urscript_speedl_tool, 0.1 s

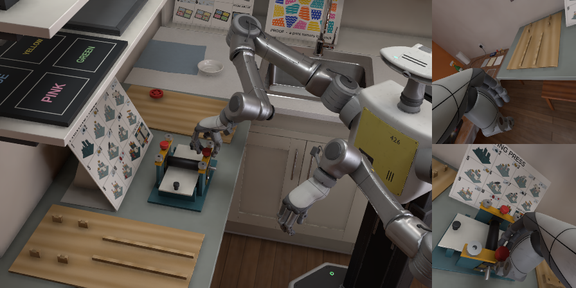R 32 1083 1403, 0 100 0, -88 0 48, 31, tips 15 26 134, 26 73 135, 6 73 134, -11 47 60. L 273 1052 1062, 0 100 1, 84 0 54, 30, tips 15 -28 134, 25 -74 135, 7 -73 135, -11 -74 131. Base. Camera 1235, 4 60 80, 100 -6 0

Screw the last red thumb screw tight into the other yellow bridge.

speedl(in_tool([0.003, 0.002, 0.001, 0.01, -0.01, -0.87]), a=5) # right
rq_move(173) # right
set_thumb([0.000, 0.000, 0.000]) # right
set_index([0.000, 0.016, 0.001]) # right
set_middle([0.000, 0.000, 0.000]) # right
set_ring([0.000, -0.015, 0.030]) # right
speedl(in_tool([0.000, 0.000, 0.000, 0.00, 0.00, 0.00]), a=5) # left
rq_move(182) # left
set_thumb([0.000, 0.000, 0.000]) # left
set_index([0.000, 0.000, 0.000]) # left
set_middle([0.000, 0.000, 0.000]) # left
set_ring([0.000, 0.000, 0.000]) # left
set_base([0.000, 0.000, 0.00])
